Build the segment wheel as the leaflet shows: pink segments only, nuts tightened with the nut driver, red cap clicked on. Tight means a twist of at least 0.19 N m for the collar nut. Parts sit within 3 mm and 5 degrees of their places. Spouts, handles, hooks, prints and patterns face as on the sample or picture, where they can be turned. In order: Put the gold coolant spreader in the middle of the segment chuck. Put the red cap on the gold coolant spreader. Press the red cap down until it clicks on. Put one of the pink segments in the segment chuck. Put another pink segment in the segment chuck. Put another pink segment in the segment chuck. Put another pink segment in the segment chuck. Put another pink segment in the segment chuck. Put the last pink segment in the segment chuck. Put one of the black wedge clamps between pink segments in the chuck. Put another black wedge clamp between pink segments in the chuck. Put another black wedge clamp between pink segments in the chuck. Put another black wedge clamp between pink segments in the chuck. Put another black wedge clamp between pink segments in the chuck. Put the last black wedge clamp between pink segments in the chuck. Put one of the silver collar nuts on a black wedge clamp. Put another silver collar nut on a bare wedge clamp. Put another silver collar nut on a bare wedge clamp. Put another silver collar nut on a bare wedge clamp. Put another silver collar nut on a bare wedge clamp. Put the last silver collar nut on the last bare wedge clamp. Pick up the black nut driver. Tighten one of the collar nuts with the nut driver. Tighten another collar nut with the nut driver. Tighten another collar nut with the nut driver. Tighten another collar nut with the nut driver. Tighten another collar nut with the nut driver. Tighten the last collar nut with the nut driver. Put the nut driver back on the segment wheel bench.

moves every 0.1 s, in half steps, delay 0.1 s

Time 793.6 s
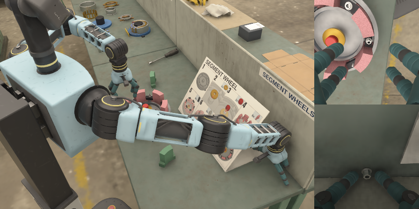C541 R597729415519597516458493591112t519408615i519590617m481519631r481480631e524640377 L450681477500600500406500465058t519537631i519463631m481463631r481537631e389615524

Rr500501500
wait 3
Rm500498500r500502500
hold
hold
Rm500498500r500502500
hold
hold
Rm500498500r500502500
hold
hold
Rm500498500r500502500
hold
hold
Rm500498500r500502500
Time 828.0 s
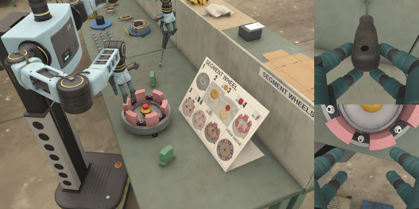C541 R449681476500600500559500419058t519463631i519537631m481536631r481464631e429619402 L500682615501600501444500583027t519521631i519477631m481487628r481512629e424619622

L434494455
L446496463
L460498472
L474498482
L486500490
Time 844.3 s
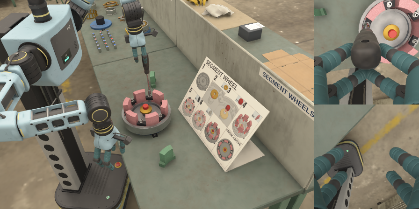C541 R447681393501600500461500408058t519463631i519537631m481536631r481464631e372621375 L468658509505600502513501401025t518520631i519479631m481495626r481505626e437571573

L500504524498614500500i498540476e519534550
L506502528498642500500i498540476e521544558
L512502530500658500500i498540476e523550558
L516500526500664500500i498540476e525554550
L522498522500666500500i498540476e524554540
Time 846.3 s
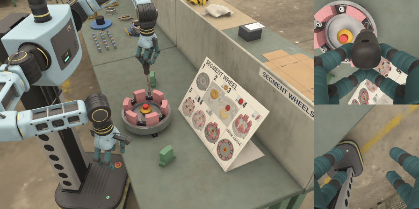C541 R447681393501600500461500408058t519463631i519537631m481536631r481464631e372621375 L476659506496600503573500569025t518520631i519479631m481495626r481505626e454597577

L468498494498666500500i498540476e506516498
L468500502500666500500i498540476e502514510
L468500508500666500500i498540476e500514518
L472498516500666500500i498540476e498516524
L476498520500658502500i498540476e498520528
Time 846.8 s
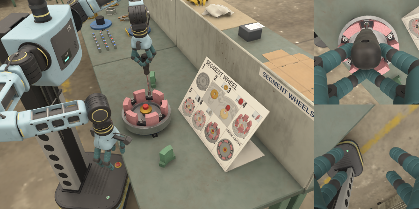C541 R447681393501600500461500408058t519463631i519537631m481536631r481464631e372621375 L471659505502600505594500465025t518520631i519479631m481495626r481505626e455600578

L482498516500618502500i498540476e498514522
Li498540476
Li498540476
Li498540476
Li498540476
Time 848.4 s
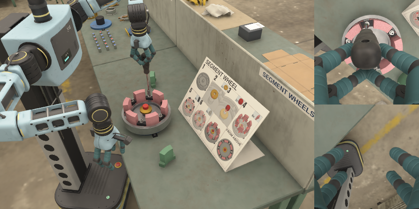C541 R447681393501600500461500408058t519463631i519537631m481536631r481464631e372621375 L472657505501600504596501472025t518520631i519479631m481495626r481505626e455600579

L524498508500340498500i498540476e496486494
L522498514500340498500i498540476e494486502
L520498518500340498500i498540476e492486508
L516498522500340500500i498540476e490484514
L512498526500340500500i498540476e488484518
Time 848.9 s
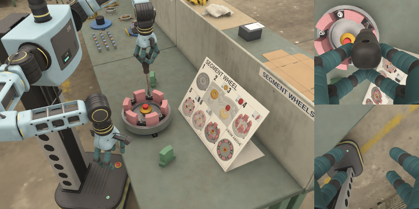C541 R447681393501600500461500408058t519463631i519537631m481536631r481464631e372621375 L476658507497600503570500571025t518520631i519479631m481495626r481505626e454597578

L506498528500340500500i498540476e486482522
L500498528500340500500i498540476e482480526
L494498528500340500500i498540476e480478528
L488498528500340500500i498540476e478476526
L484498526500338500500i498540476e476474526
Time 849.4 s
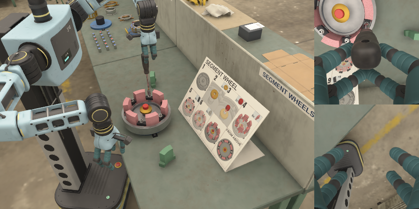C541 R447681393501600500461500408058t519463631i519537631m481536631r481464631e372621375 L477658511497600499471500596025t518520631i519479631m481495626r481505626e451593582

L478498522500338500500i498540476e474470522
L474498516498340500500i498540476e474468516
L472498512498340500500i498540476e474464508
L472498506498340500500i498540476e476462500
L472498500500338500500i498540476e478458490
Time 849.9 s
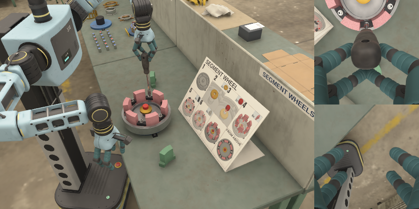C541 R447681393501600500461500408058t519463631i519537631m481536631r481464631e372621375 L473658515500600496402501519025t518520631i519479631m481495626r481505626e446587586

L472498494500338500500i498540476e478456478
L474498490500338500500i498540476e478454470
L478498486500340500500i498540476e478452460
L482498482498340500500i498540476e478452452
L488498478498340500500i498540476e477452442
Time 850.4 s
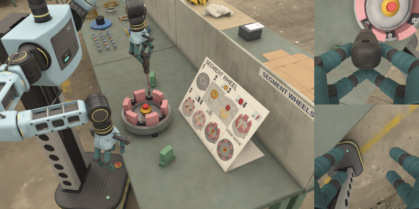C541 R447681393501600500461500408058t519463631i519537631m481536631r481464631e372621375 L469657513503600498437501422025t518520631i519479631m481495626r481505626e441578583

L492498478498346500500i498540476
L496498484500386500500i498540476
Li498540476
Li498540476
L498500502500490498500i497540476
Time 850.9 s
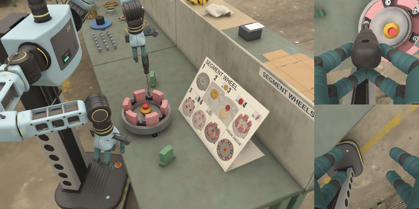C541 R447681393501600500461500408058t519463631i519537631m481536631r481464631e372621375 L468657509504600501512501401025t518520631i519479631m481495626r481505626e438571573

Li497540476
Li497540476
L498498502i497540476
L498498502500502500500i497540476
L500502506500518500500i497540476
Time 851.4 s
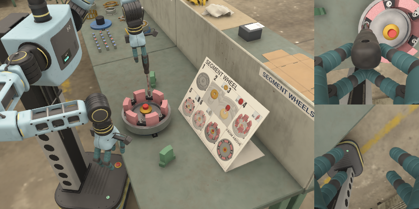C541 R447681393501600500461500408058t519463631i519537631m481536631r481464631e372621375 L468658509504600501514501401025t518520631i519479631m481495626r481505626e438571573

L500506508500540500500i497540476
L500506516500580500500i497540476
L502504522500618500500i497540476e520536546
L504502526500646500500i497540476e521544552
L510502526500658500500i497540476e523548552
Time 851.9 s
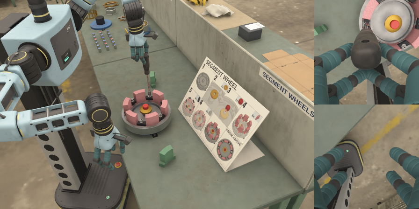C541 R447681393501600500461500408058t519463631i519537631m481536631r481464631e372621375 L468658511504600499470501404025t518520631i519479631m481495626r481505626e440574577

L514502524500664500500i497540476e524552546
L520502520500666500500i497540476e524552538
L524502514500666500500i497540476e526552526
L526502510500666500500i497540476e526548514
L526502504500666500500i497540476e528546502
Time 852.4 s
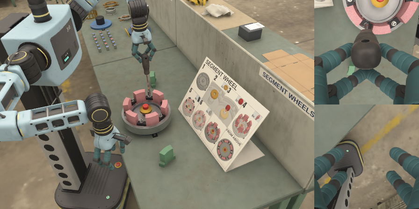C541 R447681393501600500461500408058t519463631i519537631m481536631r481464631e372621375 L472658514501600496401501483025t518520631i519479631m481495626r481505626e444583586

L524500498500666500500i497540476e526540496
L522498490500666500500i497540476e526536488
L518498484500668500500i497540476e528534478
L514500480500668500500i497540476e526530472
L508500478500668500500i497540476e524526470
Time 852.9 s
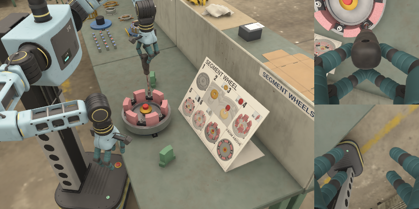C541 R447681393501600500461500408058t519463631i519537631m481536631r481464631e372621375 L476659513497600498442500581025t518520631i519479631m481495626r481505626e449591585

L502500476500666500500i497540476e522526470
L498500476500666500500i497540476e520524472
L492500476498666500500i497540476e518522474
L486498478498666500500i497540476e514518478
L480498482500668500500i497540476e512518482
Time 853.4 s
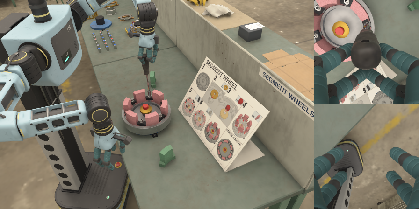C541 R447681393501600500461500408058t519463631i519537631m481536631r481464631e372621375 L477659508496600502548500588025t518520631i519479631m481495626r481505626e453596579

L476498486500668500500i497540476e510518488
L474500492500666500500i497540476e508516494
L472500496500666500500i497540476e506518502
L472498502500666500500t501476491i497540476e502514510
L472498508500666500500i497540476e500516516
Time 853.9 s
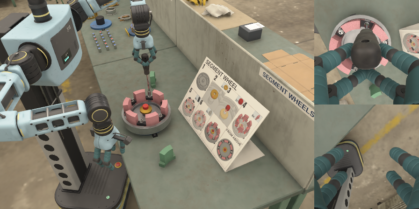C541 R447681393501600500461500408058t519463631i519537631m481536631r481464631e372621375 L473659505500600504600500495025t518520631i519479631m481495626r481505626e455599577

L474500514500666502500i497540476e498516524
L478500518500658502500i497539476m500519488e498518526
L484500516500618500500t499476490i497539476r500481487
Li497538477m500518489r500481488
L494500506500530500500t499477491i497538477
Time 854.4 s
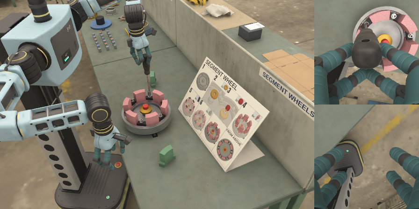C541 R447681393501600500461500408058t519463631i519537631m481536631r481464631e372621375 L469659507503600502550500413025t519521631i519479631m481495626r481505626e455602582

Li497538478
Li497538478
Li497538478
L498498504i497538478r500482488
L498496504500498500500i497538478
L500492502500490500500i497538478
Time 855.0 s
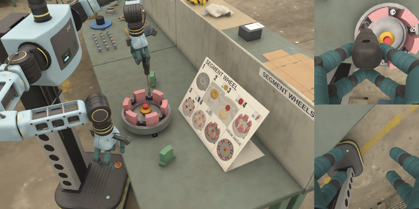C541 R447681393501600500461500408058t519463631i519537631m481536631r481464631e372621375 L469659508503600502543500410025t519521631i519479631m481495626r481505626e455603582

L502492496500460500500i497538478
L504494492502424500500i497538478
L510496490502388500500i497538478e502484476
L516498490502364498500i497538478e502482474
L522498492500348498500i497538478e500480476
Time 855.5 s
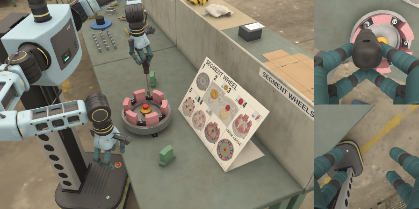C541 R447681393501600500461500408058t519463631i519537631m481536631r481464631e372621375 L470658506502600504576501435025t518521631i519479631m481495626r481505626e455602580

L524498496500342498500i497538478e500484482
L524498502500340498500i497538478e498486488
L524498506500340498500i497538478e496484494
L522498512500340498500i497538478e494484500
L520498518500340500500i497538478e492484508
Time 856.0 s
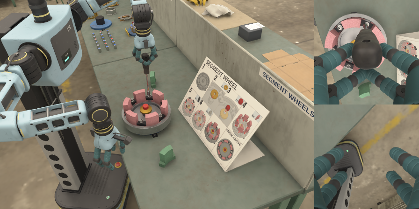C541 R447681393501600500461500408058t519463631i519537631m481536631r481464631e372621375 L475658505498600504594500534025t518521631i519479631m481495626r481505626e455598577

L516498522500340500500i497537478e490486514
L512498526500338500500i497537478e488486520
L506498528500338500500i497538478e486484524
L500498530500338500500i497538478e484480526
L494498528500340500500i497538478e480478528
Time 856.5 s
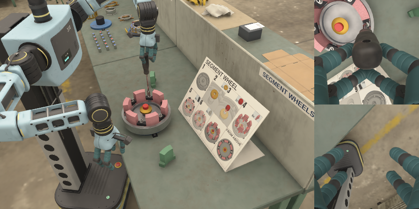C541 R447681393501600500461500408058t519463631i519537631m481536631r481464631e372621375 L477658509496600501514500599025t518521631i519479631m481495626r481505626e453595580

L490498528500340500500i497537478e478476528
L484498524500338500500i497537478e476474526
L480498522500338500500i497537478e476472522
L474498518500338500500i497537478e474468518
L472498512500340500500i497537478e474464510
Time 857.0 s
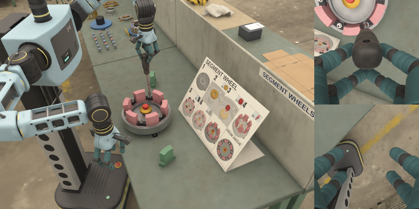C541 R447681393501600500461500408058t519463631i519537631m481536631r481464631e372621375 L476658514498600497419500559025t518521631i519479630m481495626r481505626e448590585

L472498506500340500500i497537478e476462502
L472498500500340500500t501476490i497537478e476458492
L472498494498338500500i497537478e476456482
L474498490498338500500i497537478e476454472
L478498486500338500500i497538478e478452460
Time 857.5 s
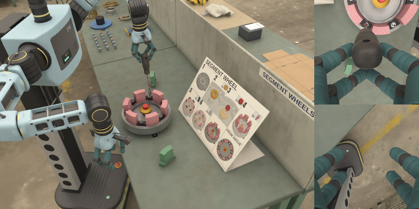C541 R447681393501600500461500408058t519463631i519537631m481536631r481464631e372621375 L471658514502600496410500457025t519521631i519479630m481495626r481505626e443582585

L482498482500338500500i497538478e477450450
L488498478500338500500i497538478e477452442
L492498478500346498500t499476490i497537478e477456438
L496498484500386498500i497537478e484470452
Li497537478e490482472
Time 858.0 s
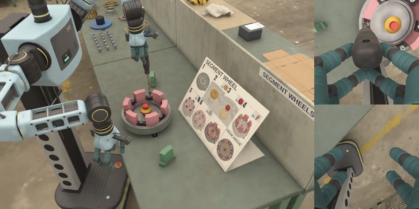C541 R447681393501600500461500408058t519463631i519537631m481536631r481464631e372621375 L468658510504600500494500400025t519521631i519479630m481495626r481505626e439573576

Li497538478
L498500502498490500500i497537478
Li497537478
Li497537478
L498498502i497537478
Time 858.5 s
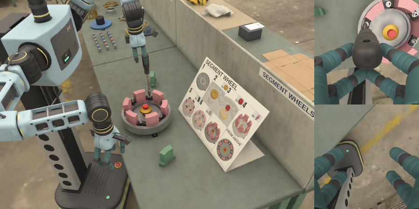C541 R447681393501600500461500408058t519463631i519537631m481536631r481464631e372621375 L468658509504600501514500401025t519521631i519479630m481495626r481505626e438571573

Li497537478
L498498500500504500500i497537478
L496500498500508500500i497537478
L496504500500520500500i497537478
L496506506500538500500i497537478
L498506514500576500500i497537478
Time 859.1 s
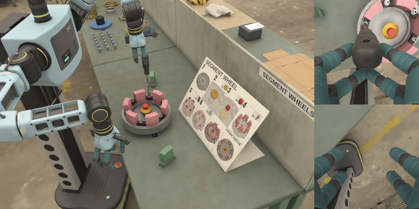C541 R447681393501600500461500408058t519463631i519537631m481536631r481464631e372621375 L468658508504600500508500400025t519521631i519479630m481495626r481505626e438571573

L498504522500614500500i497537478e518532546
L502504528500644500500i497537478r500481488e521542554
L506502530500658500500i497537479e521548556
L512502528500664500500i497537479e523552550
L516498524500666500500i497537479e522552542
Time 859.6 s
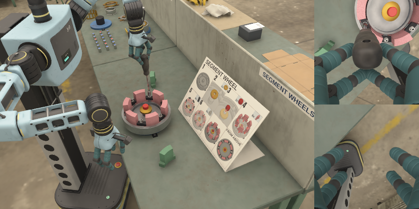C541 R447681393501600500461500408058t519463631i519537631m481536631r481464631e372621375 L468659512503600497433500425025t519521631i519480630m481495626r481505626e441577581

L520498518500666500500i497537479e524552532
L524500514500666500500i497537479e524548520
L526500508500666500500i497537479e526546508
L526500502500666500500i497537479e526542498
L526500494500668500500i497537479e528538486
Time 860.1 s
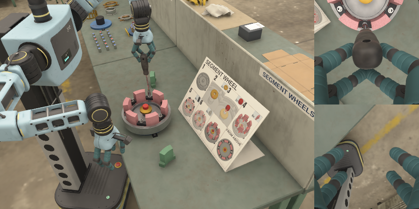C541 R447681393501600500461500408058t519463631i519537631m481536631r481464631e372621375 L473659515499600496404500527025t519521631i519480630m481495626r481505626e446587587

L522500488498668500500i497537479e526532480
L518500482498668500500i497537479e526530474
L514498480500668500500i497537479e526528470
L508498478500666500500i497537479e524526468
L502500476500666500500i497537479e522524468
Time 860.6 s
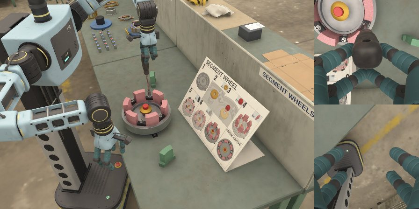C541 R447681393501600500461500408058t519463631i519537631m481536631r481464631e372621375 L477659512496600500483500598025t519521631i519480630m481495626r481505626e451593583

L496500474500666500500i497537479e518522470
L490498474500668500500i497537479e516520472
L484498478500668500500i497537479e512516480
L480500480500666500500i497537479e510516484
L474500486500666500500i497537479e508516492
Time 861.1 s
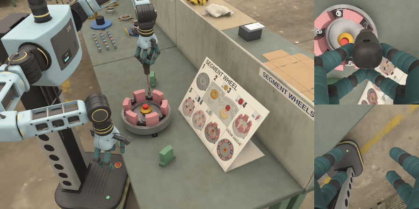C541 R447681393501600500461500408058t519463631i519537631m481536631r481464631e372621375 L476659507498600504581500558025t519521631i519480630m481495626r481505626e454597578

L472498492500666500500i497537479e506516498
L470498498500666502500i497537479e504516508
L470498504500666502500i497537479e502516514
L470498510500666502500i497537479e500518520
L474500516500658500500i497537479e496514526
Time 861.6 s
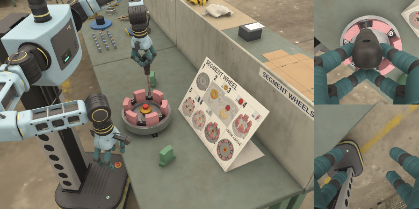C541 R447681393501600500461500408058t519463631i519537631m481536631r481464631e372621375 L471659505502600504588500453025t519521631i519480630m481495626r481505626e455600578

L480498514500618500500i497537479
Li497537479
Li497537479
Li497537479
L498498502500504500500i497537479
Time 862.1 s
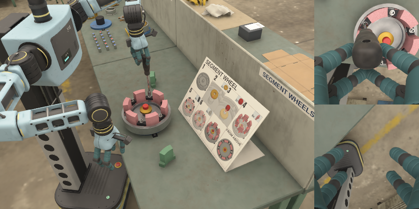C541 R447681393501600500461500408058t519463631i519537631m481536631r481464631e372621375 L469659507504600502544500410025t519521631i519480630m481495626r481505626e455602581

Li497537479
Li497537479
Li497537479
Li497537479
L498494502500498500500i497537479
L498490502500490500500i497537479
L500490502498460498500i497537479
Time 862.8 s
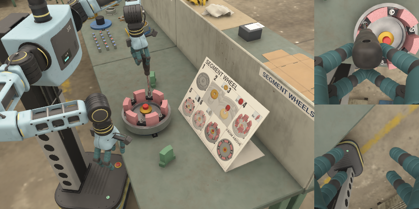C541 R447681393501600500461500408058t519463631i519537631m481536631r481464631e372621375 L469659507504600502543500410025t519521631i519480630m481495626r481505626e455602581

L502494500496424496500i497537479
L508496496496388496500i497537479e500488488
L514498492498362498500i497537479e502482478
L518498492500348498500i497537479e502480474
L522498494500342498500i497537479e502482474
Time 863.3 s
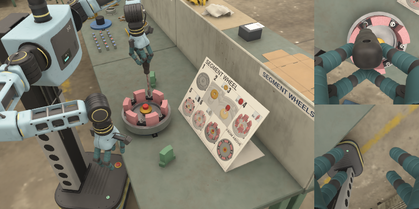C541 R447681393501600500461500408058t519463631i519537631m481536631r481464631e372621375 L470658506504600502582498442025t519521631i519480630m481495626r481505626e455601580

L524498500500340498500i497537479e500484480
L524498506500340498500i497537479e498486486
L522498514500340500500i497537479e496486494
L520500518500340500500i497537479e494486500
L518498522500340500500i497537479e492486508
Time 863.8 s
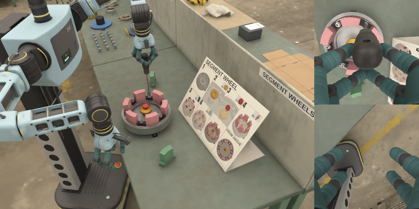C541 R447681393501600500461500408058t519463631i519537631m481536631r481464631e372621375 L475658506500600505590498544025t519521631i519480630m481495626r481505626e454597577

L514498524500340498500i497537479e492486510
L508498526500338498500i497537479e488484518
L502498528500338500500i497537479e486482524
L496498530500338500500t500475490i497537480e482480528
L490498528500340500500i497537480e480478528
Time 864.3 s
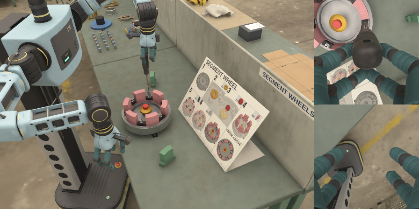C541 R447681393501600500461500408058t519463631i519537631m481536631r481464631e372621375 L477658510496600503504497600025t519521631i519480630m481495626r481505626e452594580

L484498526500340500500i497537480e478476528
L480498522500340500500i497537480e476474526
L476498518498338500500i497537480e474472524
L474498514498338500500t500476490i497537480r500482489e474470518
L472498508500338500500i497537480e474464510
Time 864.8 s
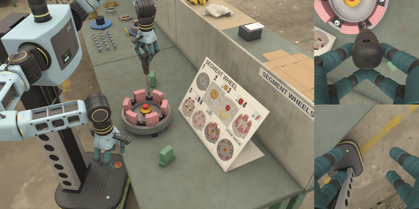C541 R447681393501600500461500408058t519463631i519537631m481536631r481464631e372621375 L475658514496600498414498550025t519521631i519479631m481495626r481505626e448589585

L472498504500338500500i497536480e474460500
L472498496500338500500i497537480e474456488
L474498492500338500500i497537480e474454478
L476498486498338500500i497537480r500482488e474450468
L480498482498340500500i497537480e476448456
